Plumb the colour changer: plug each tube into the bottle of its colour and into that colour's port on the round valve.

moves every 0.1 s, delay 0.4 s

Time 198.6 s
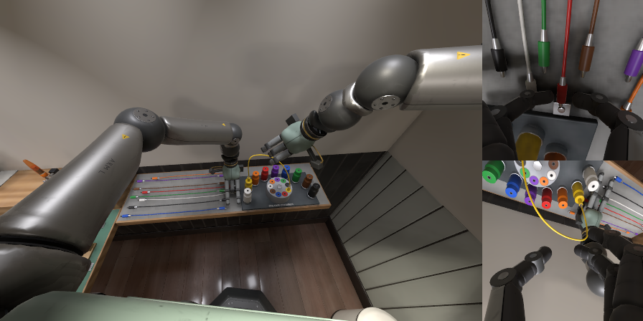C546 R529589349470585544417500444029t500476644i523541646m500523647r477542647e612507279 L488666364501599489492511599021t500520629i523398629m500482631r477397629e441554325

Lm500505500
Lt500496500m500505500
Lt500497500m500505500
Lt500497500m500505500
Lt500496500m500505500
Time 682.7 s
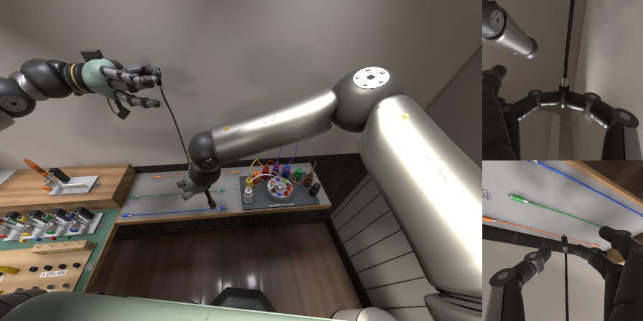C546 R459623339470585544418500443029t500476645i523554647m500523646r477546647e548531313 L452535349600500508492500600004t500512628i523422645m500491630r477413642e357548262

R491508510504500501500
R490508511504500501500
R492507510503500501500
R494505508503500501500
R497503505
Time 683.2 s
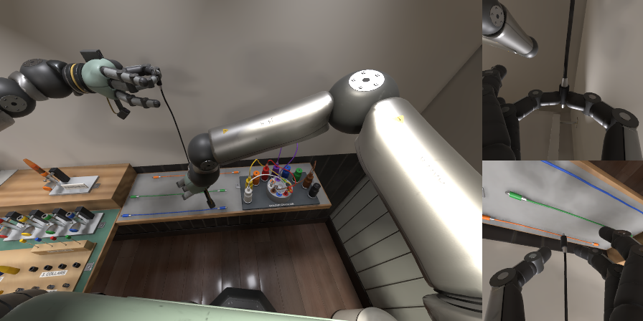C546 R457625341470584546417501444029t500476645i523554647m500523646r477546647e547532313 L452534349600500508492500600004t500512628i523422645m500491630r477413642e357548262

R499502502
hold
R500499499
hold
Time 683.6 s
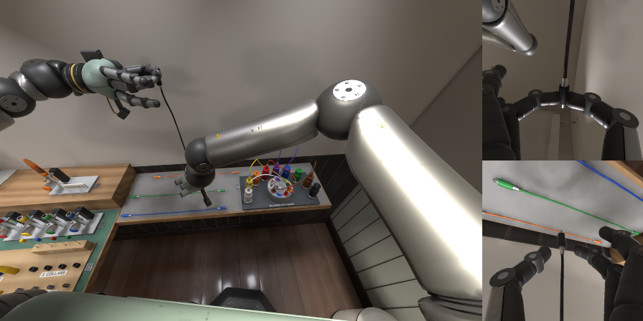C546 R454628346469581549417502444029t500476645i523554647m500523646r477546647e543536313 L452535349600500508492500600004t500512628i523422645m500491630r477413642e357548262

hold
Rt500509500i500503500m500494501r500503500
Rt500510501
Rt500510501m500494501
Rt500510500m500493500
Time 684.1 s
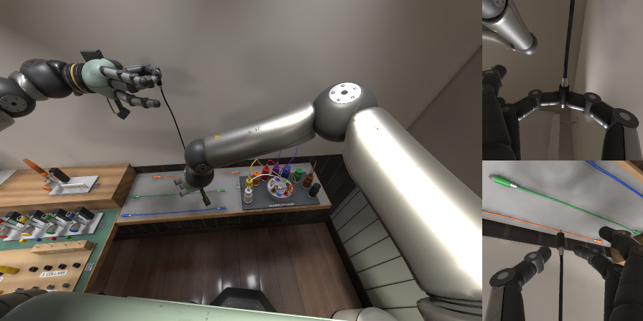C546 R453629347469581550417503444029t500476645i523554647m500523646r477546647e543536313 L452535349600500508492500600004t500512628i523422645m500491630r477413642e357548262

Rm500492499
Rm500491498
Rm500493499
Rt500503500m500491498
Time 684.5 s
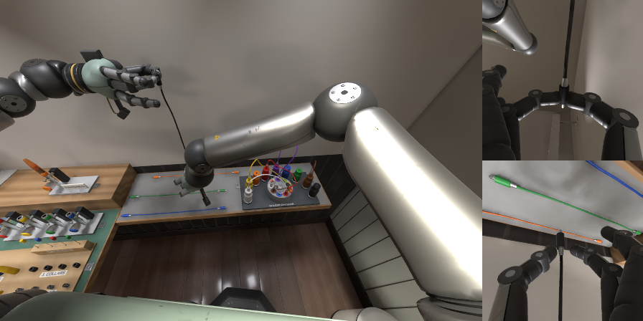C546 R453629347469581550417503444016t500483645i523557647m500518647r477549647e543536313 L452535349600500508492500600004t500512628i523422645m500491630r477413642e357548262

Rt500504499m500491497
Rt500506498m500489496
Rt500508497m500488495
Rt500509496
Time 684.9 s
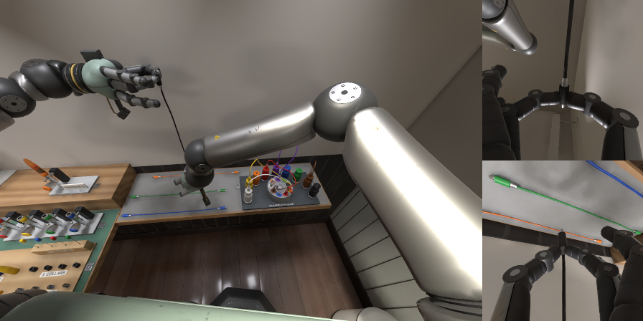C546 R453629347469581550417503444004t500489645i523557647m500511647r477549647e543536313 L452535349600500508492500600004t500512628i523422645m500491630r477413642e357548262

Rt500510495m500488495
hold
hold
hold
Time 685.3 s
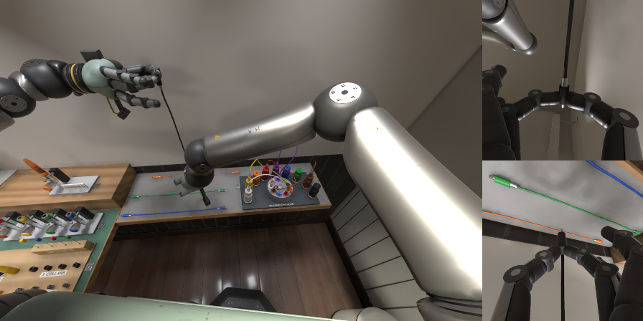C546 R453629347469581550417503444002t500489646i523557647m500509647r477549647e543536313 L452535349600500508492500600004t500512628i523422645m500491630r477413642e357548262

hold
hold
hold
hold
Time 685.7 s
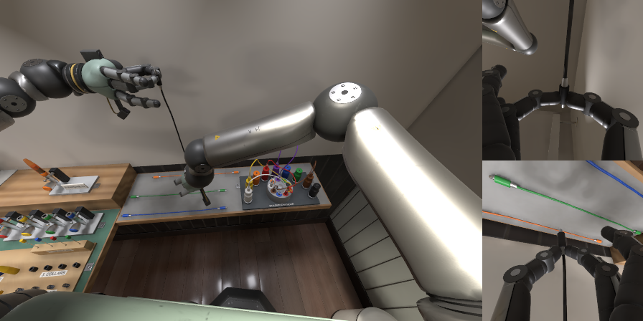C546 R453629347469581550417503444002t500490645i523557647m500509647r477549647e543536313 L452535349600500508492500600004t500512628i523422645m500491630r477413642e357548262

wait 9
R501509500499500501500 L501512499
R501519500497500501500 L501526500
R502526501496500501500e497518503 L501535501
R502529501496500501500e496517502 L502538500
R501530500496500501500 L502539500
R501530499496500501500 L502537500
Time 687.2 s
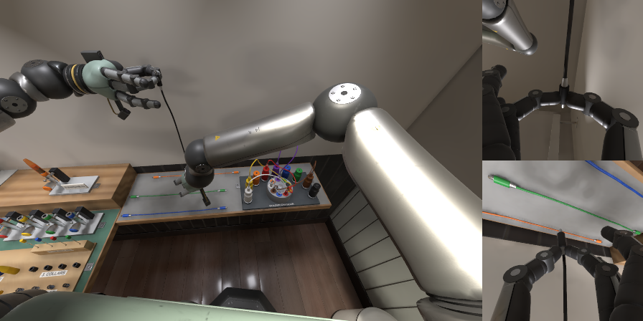C546 R453629347468581550417503444002t500490645i523557647m500509647r477549647e543537313 L452535349600500508492499600004t500512628i523422645m500491630r477413642e357548262

R502525500497500500500 L502530500
R502518500498500500500 L501520499500500500500
R501509499 L501510499
hold
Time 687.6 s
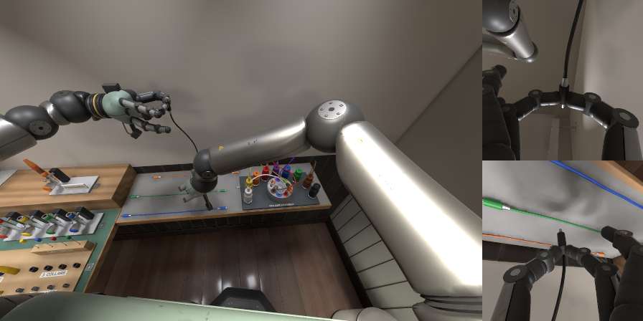C546 R453643348467583544417498444002t500490645i523557647m500509647r477549647e542545314 L453553349600500508492500600004t500512628i523422645m500491630r477413642e357551262

hold
hold
hold
hold
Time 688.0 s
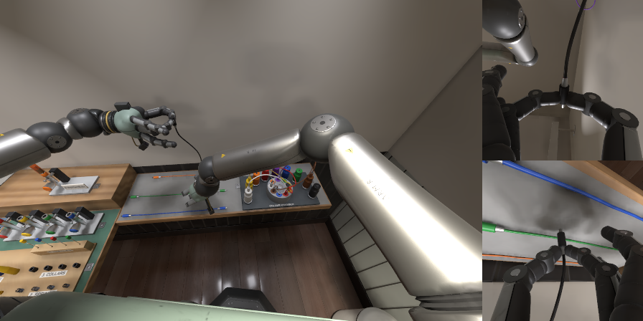C546 R453652348467585541417496444002t500490645i523557647m500509647r477549647e542551314 L453563350600500508492500600004t500512628i523422645m500491630r477413642e357552262

L502498498
L502498498
R501499499
hold
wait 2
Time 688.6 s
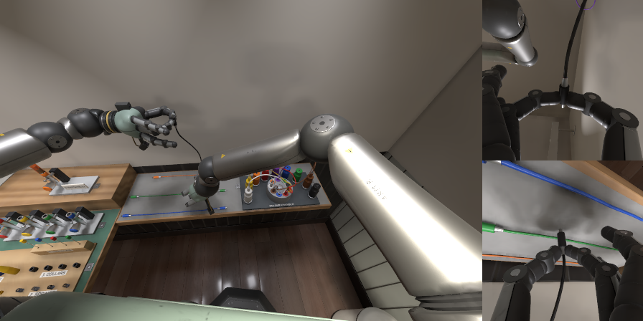C546 R453652348467585542417496444002t500490645i523557647m500509647r477549647e542551314 L453563350600500508492500600004t500512628i523422645m500491630r477413642e357552263

hold
R501500499
R501502499
R501502499
R501502499
R501502499
R501499499t500500501m500495498
Rm500493497
